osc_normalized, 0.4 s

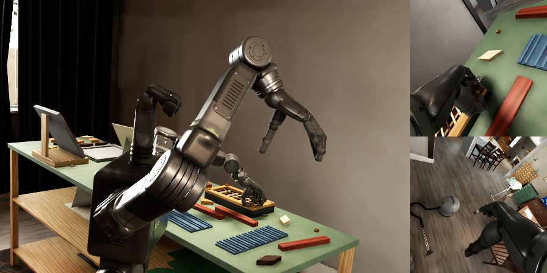R 422 -273 1362, 0 0 -100, 100 0 0, 96, tips 15 -12 123, 21 106 124, 4 106 125, -13 107 122, -28 104 102. L 338 655 904, 3 1 -100, -93 -36 -3, 15, tips 18 -26 106, 17 -67 108, 7 -43 73, -10 -41 65, -22 -40 58. Base. Camera 370 -1277 1572, -13 97 -19, 99 15 7

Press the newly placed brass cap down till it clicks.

[0.000, -0.002, 0.000, 0.000, 0.000, 0.000, -1.00, 0.000, 0.000, 0.000, 0.000, 0.000, 0.000, 0.000, 0.000, 0.000, 0.000, 0.000, 0.000, 0.000, 0.000, 0.000, 0.032, 0.014, 0.082, 0.010, -0.040, 0.000, 0.71, 0.000, 0.000, 0.000, 0.000, 0.000, 0.000, 0.000, 0.000, 0.000, 0.000, 0.000, 0.000, 0.005, 0.006, 0.005, 0.000, 0.000, 0.000]
